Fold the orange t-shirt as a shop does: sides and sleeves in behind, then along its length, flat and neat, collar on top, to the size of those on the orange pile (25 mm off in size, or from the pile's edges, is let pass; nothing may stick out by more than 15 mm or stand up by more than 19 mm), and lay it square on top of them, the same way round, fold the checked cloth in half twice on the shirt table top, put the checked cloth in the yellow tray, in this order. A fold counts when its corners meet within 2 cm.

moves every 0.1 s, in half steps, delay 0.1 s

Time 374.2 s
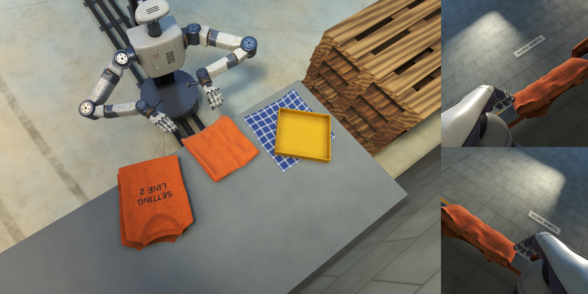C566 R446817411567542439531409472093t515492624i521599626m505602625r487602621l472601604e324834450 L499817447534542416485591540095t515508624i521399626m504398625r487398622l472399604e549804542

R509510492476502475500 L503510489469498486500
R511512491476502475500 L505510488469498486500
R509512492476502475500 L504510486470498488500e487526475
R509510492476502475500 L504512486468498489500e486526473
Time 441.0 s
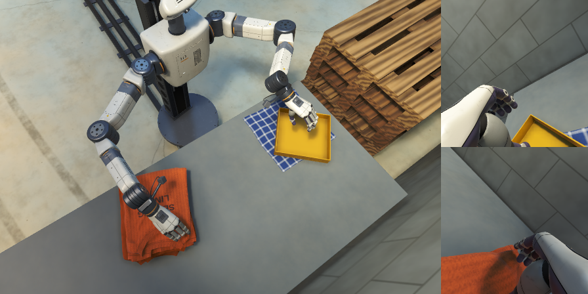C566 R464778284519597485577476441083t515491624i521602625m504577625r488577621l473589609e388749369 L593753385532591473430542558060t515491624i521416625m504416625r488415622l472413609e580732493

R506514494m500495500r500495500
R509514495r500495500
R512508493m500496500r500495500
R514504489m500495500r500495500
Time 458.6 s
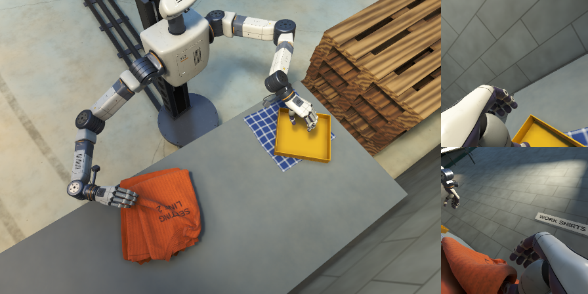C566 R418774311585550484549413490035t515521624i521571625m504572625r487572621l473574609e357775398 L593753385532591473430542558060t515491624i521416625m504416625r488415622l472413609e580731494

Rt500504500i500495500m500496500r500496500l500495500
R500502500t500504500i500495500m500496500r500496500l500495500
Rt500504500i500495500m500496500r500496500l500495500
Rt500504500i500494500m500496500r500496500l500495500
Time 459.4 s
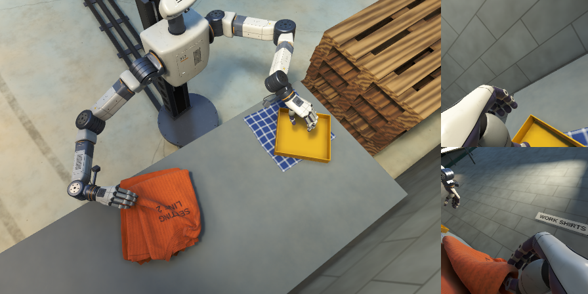C566 R418775311585550484549413490015t515530624i521559626m504563625r487563621l472562609e358776398 L593753385532591473430542558060t515491624i521416625m504416625r488415622l472413609e580731494

Rt500505500i500494500m500495500r500496500l500495500
Rt500505500i500494499m500495500r500496500l500495500
Rt500505500i500493498m500495500r500496500l500495500
Rt500506500m500495500r500496500l500495500
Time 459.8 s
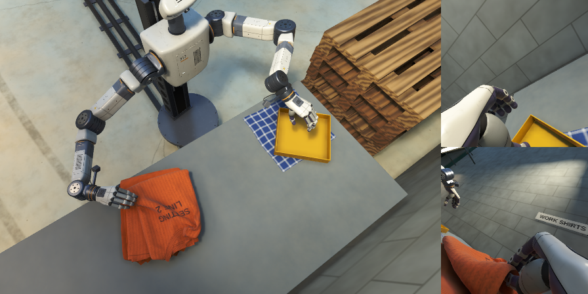C566 R418775311585550484549413490005t515535625i521552626m504557625r487558621l472556609e358776398 L593753385532591473430542558060t515491624i521416625m504416625r488415622l472413609e580731494

Rt500507500m500495500r500495500l500495500
Rt500503499m500494500r500495500
Ri500499500m500494500r500495500
Rt500505498m500495499r500494500
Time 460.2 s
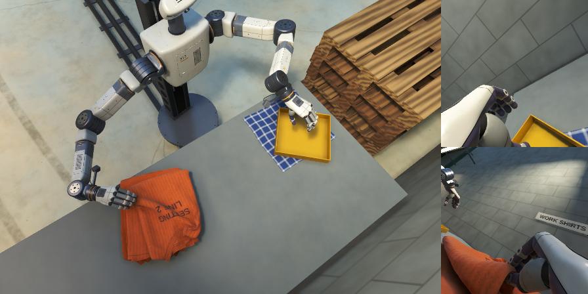C566 R418775311585550484549413490002t515535626i522552626m504553626r487552621l472550609e358776398 L593753385532591473430542558060t515491624i521416625m504416625r488415622l472413609e580731494

Rt501513497i499496498m501498498
Rt501517496i499493498m501499498
Rt501519495i499492497m501497498
hold
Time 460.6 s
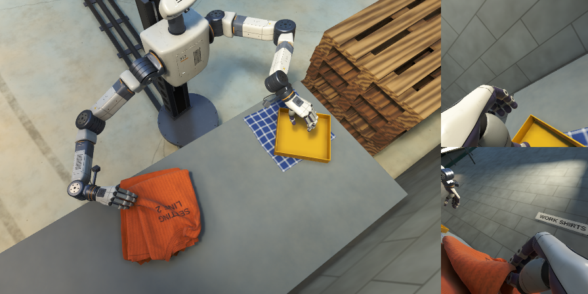C566 R418775311585550484549413490001t515536625i521553626m504552626r487547621l472549609e358776398 L593753385532591473430542558060t515491624i521416625m504416625r488415622l472413609e580731494

Rt501517494i499490496
Rm500494497
R498500501
R498500504497500499500
R495502508495500499500
R493502509492500498500
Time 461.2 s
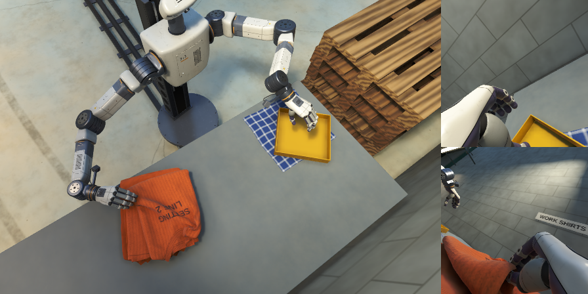C566 R418775311585550484549413491001t515537625i522554626m504553627r487547621l472549609e357776398 L593753385532591473430542558060t515491624i521416625m504416625r488415622l472413609e580731494

R490500511489500497500
R488500514486500496500
R487502517484500496500
R486504520484500496500
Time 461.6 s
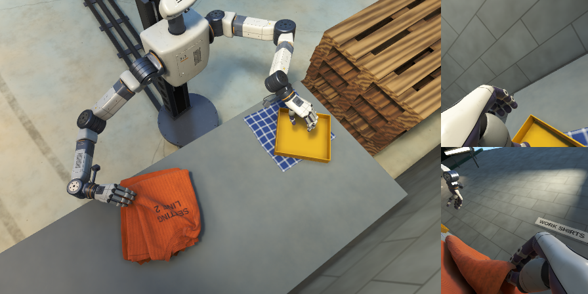C566 R416775313586547480547412497001t515537625i522554626m504553627r487547621l472549609e357779400 L593753385532591473430542558060t515491624i521416625m504416625r488415622l472413609e580731494

R488504519484502496500
R487502517484502496500
R487504517484500496500
R485504518483500494500
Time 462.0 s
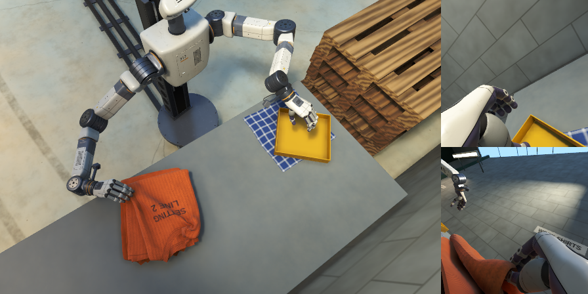C566 R413776317587542474545411507001t515537625i522554626m504553627r487547621l472549609e357784404 L593753385532591473430542558060t515491624i521416625m504416625r488415622l472413609e580731494

R487506517483500494500
R488506519483500494500
R488506519484500496500
R487508517484502496500
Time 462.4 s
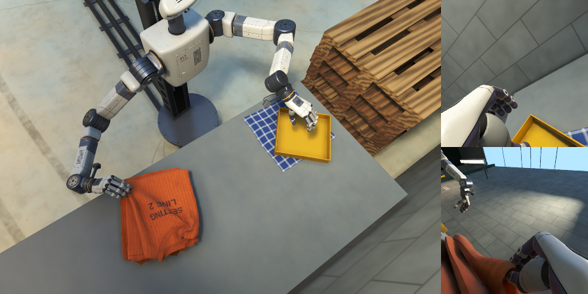C566 R411777320589535469541411518001t515537625i522554626m504553627r487547621l472549609e358788407 L593753385532591473430542558060t515491624i521416625m504416625r488415622l472413609e580731494

R487508517483502494500
R487508517483500494500
R489506516483500494500
R489510516481502495500
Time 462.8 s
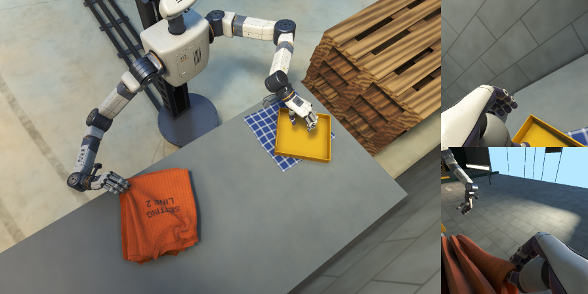C566 R408778324589527464538412528001t516537625i522554626m504553627r487547621l472549609e359792410 L593753385532591473430542558060t515491624i521416625m504416625r488415622l472413609e580731494

R489510516484502496500
R490508515486500496500
R491504512488500495500
R493504509491500496500
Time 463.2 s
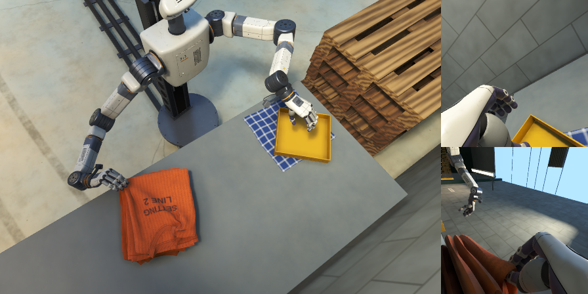C566 R406779327590520460536415538001t516538625i522554627m504553627r487547621l472549609e361796412 L593753385532591473430542558060t515491624i521416625m504416625r488415622l472413609e580731494

R496504505495500499500
hold
R498500501
hold
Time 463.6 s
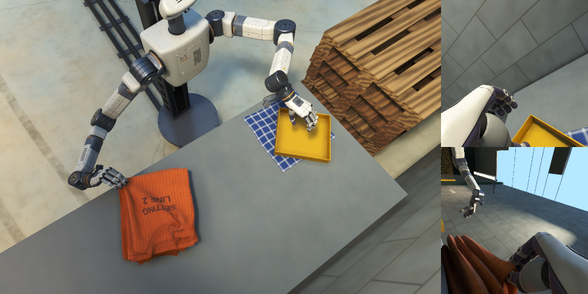C566 R405780328590516459534416542001t516538625i522554627m504553627r487547621l472549609e361797413 L593753385532591473430542558060t515491624i521416625m504416625r488415622l472413609e580731494

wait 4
R498498501
hold
hold
hold
R499500498
R496502498
R495502499
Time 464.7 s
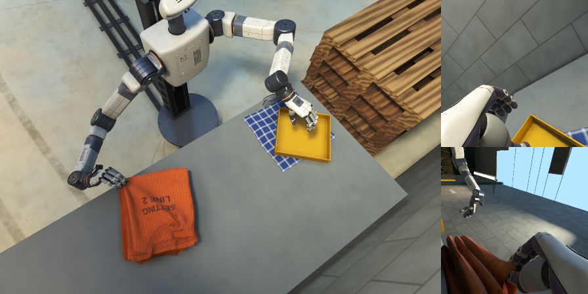C566 R405780328590517459534416542001t516538625i522554627m504553627r487547621l472549609e361797413 L593753385532591473430542558060t515491624i521416625m504416625r488415622l472413609e580731494

R494502497
R491502496
R491504496
R491506496e496494498
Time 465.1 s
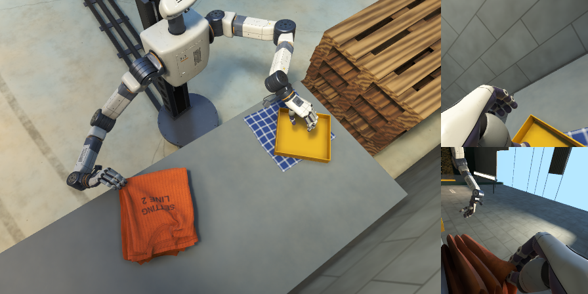C566 R403780327590517459534416542001t516538625i522554627m504553627r487547621l472549609e361797412 L593753385532591473430542558060t515491624i521416625m504416625r488415622l472413609e580731494

R491504496e496494498
R491504496497502499500e496496498
R492502498e499496498
R495504499500500500500e501498497
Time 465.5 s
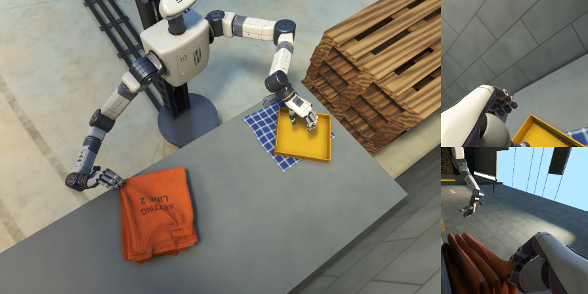C566 R401781326590516459534416542001t516538625i522554627m504553626r487547621l472549609e361796411 L593753385532591473430542558060t515491624i521416625m504416625r488415622l472413609e580731494

R495502499
hold
hold
hold
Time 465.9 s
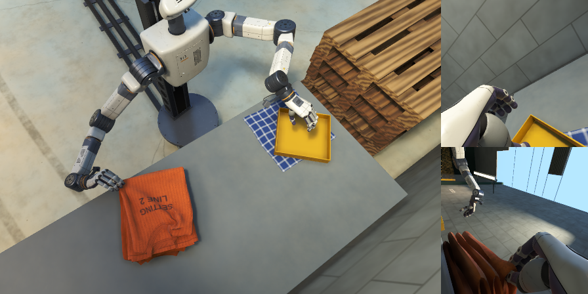C566 R401781326590516459534416542001t516538625i522554627m504553626r487547621l472549609e361795411 L593753385532591473430542558060t515491624i521416625m504416625r488415622l472413609e580731494

hold
R500500500
Rt500515495i499490496m500495497r500501500
R501498502t500507497i499497498m500501498r500507501l499506501
R501496502t499496499i499509500m500509499r499517502l499511501
R501496502t499490499i499513500m501511499r499517500l500519501
R502496503t499489500i499511499m501511500r500513500l501514500
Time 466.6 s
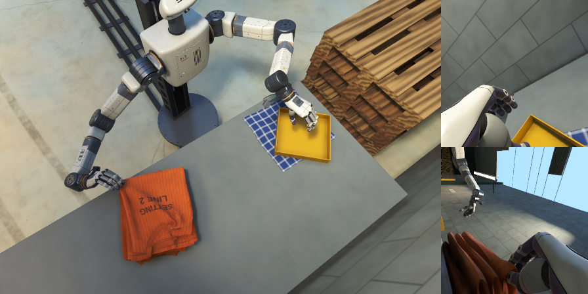C566 R401781326590516459534416542005t515537624i521558626m504558625r487557623l471557610e361795411 L593753385532591473430542558060t515491624i521416625m504416625r488415622l472413609e580731494

R502494503t500492500i500505499m500506500r501506499l501507499
R502494503t500497500i500500499m500502500l501502499
hold
hold
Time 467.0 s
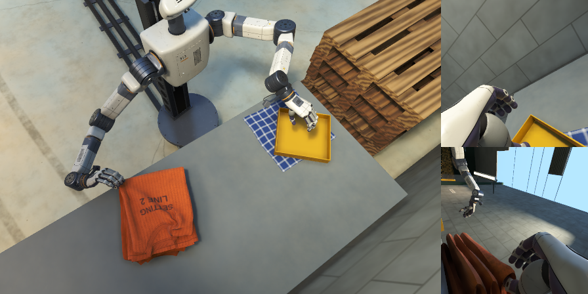C566 R401780327590516459534416542023t515528624i521566625m504566625r487566622l472567610e361795412 L593753385532591473430542558060t515491624i521416625m504416625r488415622l472413609e580731494

hold
R497500499t500501500
R491500501
R484498500
R482500501
R482500501
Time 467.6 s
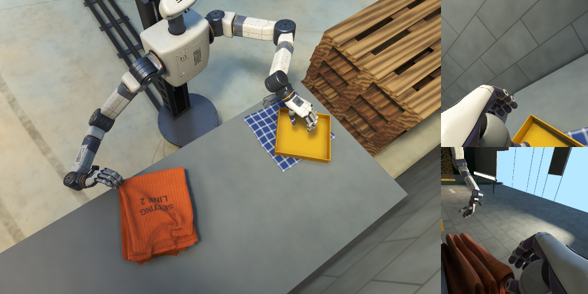C566 R399780327590516459534416542022t515528624i521566625m504566625r487566622l472568610e360795412 L593753385532591473430542558060t515491624i521416625m504416625r488415622l472413609e580731494

R482500501
R481498500
R482500501
R480498502504502502500
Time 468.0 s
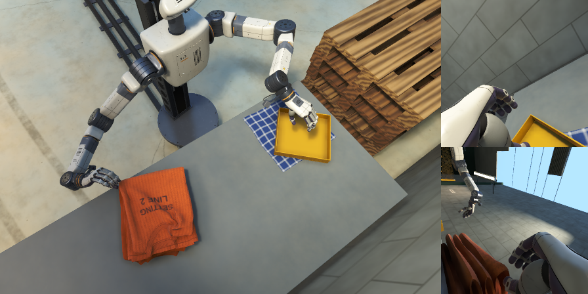C566 R396780327590516459534416542022t515528624i521566625m504566625r487566622l472568610e360794411 L593753385532591473430542558060t515491624i521416625m504416625r488415622l472413609e580731494

R479492501513504506500
R478484502519506509500
R478482502522508510500e480488521
R480486502519508509500e490496518
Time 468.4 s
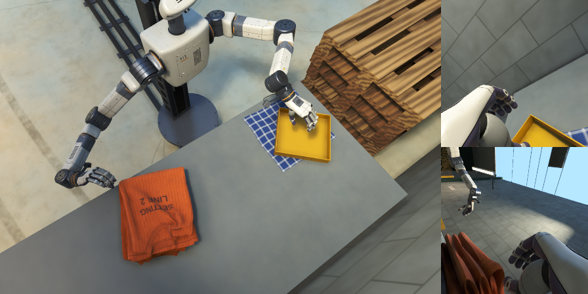C566 R391778327588522458538415535022t515528624i521566625m504566625r487566622l472568610e357792413 L593753385532591473430542558060t515491624i521416625m504416625r488415622l472413609e580731494

R488492500e496500509
Re499502503
hold
R500500500
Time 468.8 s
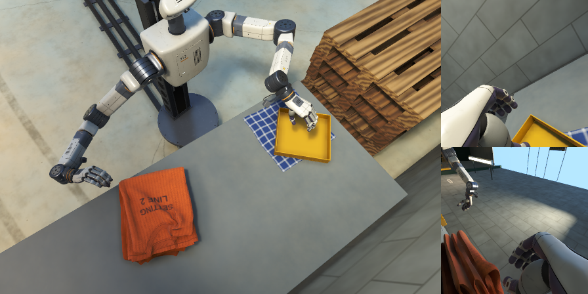C566 R389777327585530457543414526022t515528624i521566625m504566625r487566622l472568610e355791415 L593753385532591473430542558060t515491624i521416625m504416625r488415622l472413609e580731494

hold
R501498502504502502500
R503496501508504505500
R504494500511506507500
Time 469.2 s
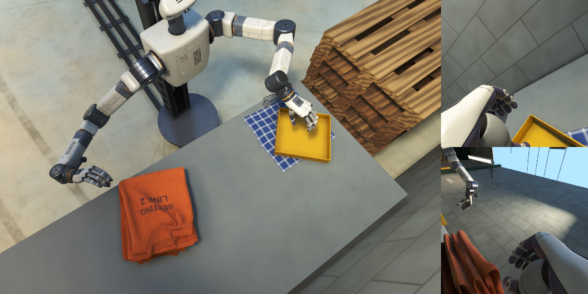C566 R389776328585531457544414524022t515528624i521566625m504566625r487566622l472568610e355791415 L593753385532591473430542558060t515491624i521416625m504416625r488415622l472413609e580731494

R504490500515506510500
R507488500520508514500e485488518
R511484498524512516500e490492518
R512484500526514517500e486488520
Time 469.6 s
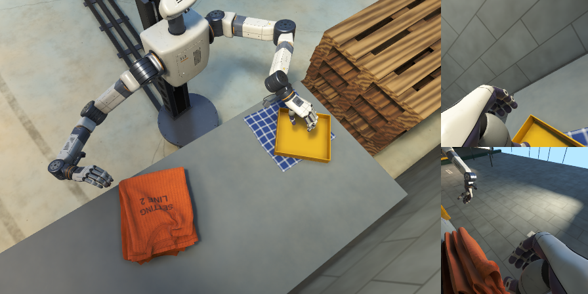C566 R390775327580543457552416512022t515528624i521566625m504566625r487566622l472568610e352789419 L593753385532591473430542558060t515491624i521416625m504416625r488415622l472413609e580731494

R512484500526514517500
R512486497525514518500
R514486496525514518500
R515486498525514518500
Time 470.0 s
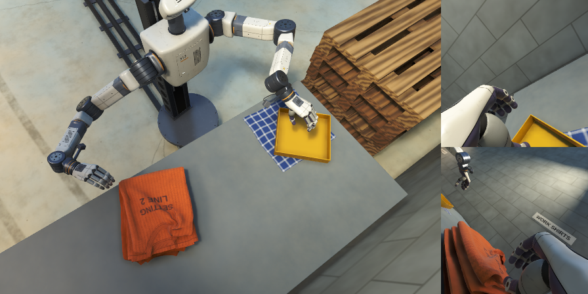C566 R392773327569560460563423491022t515528624i521566625m504566625r487566622l472568610e348785422 L593753385532591473430542558060t515491624i521416625m504416625r488415622l472413609e580731494

R515486498525514518500
R515488498525516518500
R517490497525516518500
R519490496525516518500
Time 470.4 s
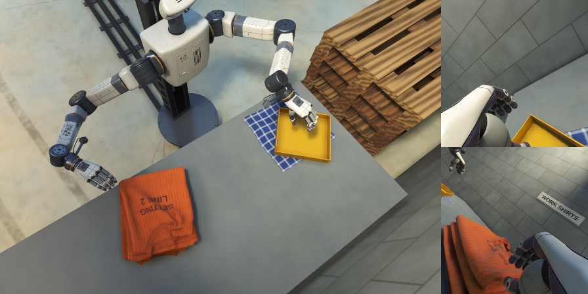C566 R395771327556575465570435471022t515528624i521566625m504566625r487566622l472568610e344776424 L593753385532591473430542558060t515491624i521416625m504416625r488415622l472413609e580731494

R519492496523516519500
R520494495521516520500e485442495
R521494497521518520500
R523496496521518520500
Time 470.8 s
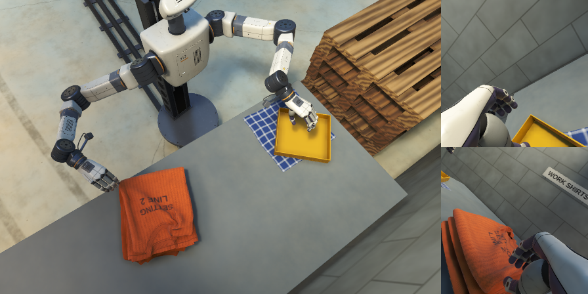C566 R398770326541587473574451454022t515528624i521566625m504566625r487566622l472568610e340765423 L593753385532591473430542558060t515491624i521416625m504416625r488415622l472413609e580731494

R523496496521518520500
R525498495521518520500
R525500495519520521500
R526502494519520521500
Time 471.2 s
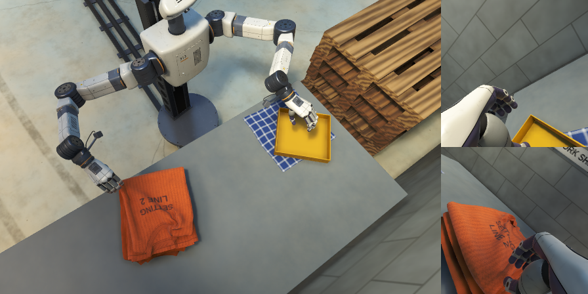C566 R402769326525595482572470438022t515528624i521566625m504566625r487566622l472568610e340755420 L593753385532591473430542558060t515491624i521416625m504416625r488415622l472413609e580731494

R527502495518518522500
R529502494518518522500
R528504493518520522500
R520512495513514513500
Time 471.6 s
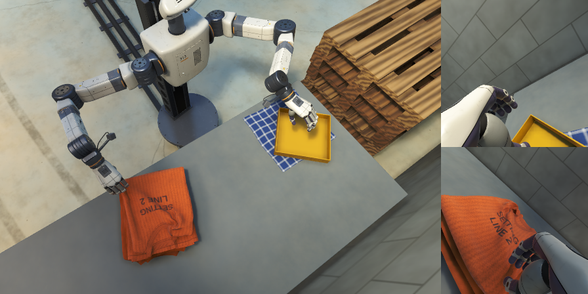C566 R407770325508599493566489426022t515528624i521566625m504566625r487566622l472568610e342748412 L593753385532591473430542558060t515491624i521416625m504416625r488415622l472413609e580731493

R508522498504506507500
R498530501
R498530501500500500500
R498524501
